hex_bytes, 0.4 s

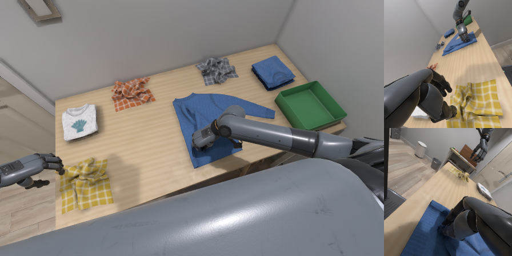R 44 711 268, 1 100 0, -98 1 -21, 0, tips 15 39 124, 24 53 126, 6 53 126, -13 48 121. L -454 578 122, 1 100 0, -64 0 -77, 32, tips 17 -23 124, 26 -71 125, 6 -71 125, -15 -71 121. Base. Camera 740, 0 89 46, 100 0 0

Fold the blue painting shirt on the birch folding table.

80180380B800800800FF77FB7E680E8018188098008008007FD80D807800800800800800800A9F800800800800800800800800800800800800800800800
